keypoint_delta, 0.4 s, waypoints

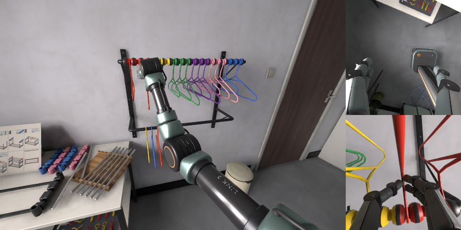R -145 72 718, -27 20 94, -96 -6 -26, 1, tips 0 -10 145, 12 7 147, -12 9 146. L -494 290 -37, 1 100 0, 87 0 50, 126, tips 0 75 145, 12 -74 147, -12 -74 147. Base. Head -30 23. Camera 642, 0 39 92, 100 0 0

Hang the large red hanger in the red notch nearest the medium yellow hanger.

R500500500504500500496500498t500498500i500502500m500502500 L500500500 B500500500
